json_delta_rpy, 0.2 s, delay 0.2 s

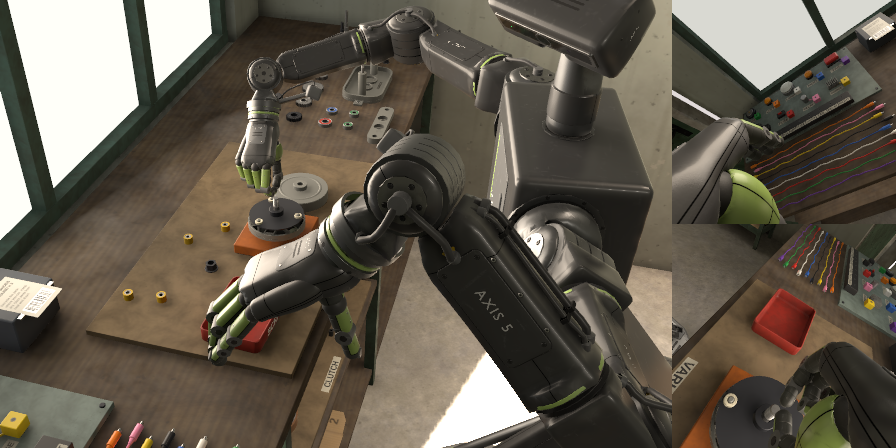R 487 -283 127, -17 2 -99, 15 99 -1, 0, tips 17 37 106, 19 56 108, 6 43 74, -10 40 66, -21 39 60. L 327 440 457, 0 0 -100, -100 0 0, 96, tips 15 12 123, 21 -106 124, 4 -106 125, -13 -107 122, -28 -104 102. Base. Camera 227 951 976, 9 -80 -59, -99 -12 1

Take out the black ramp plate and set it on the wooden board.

{"right": {"grip": 0.21, "thumb": {"thumb_x": -0.9, "thumb_y": -10.5, "thumb_z": 0.5}, "index": {"index_x": -1.4, "index_y": 12.4, "index_z": -0.5}}}
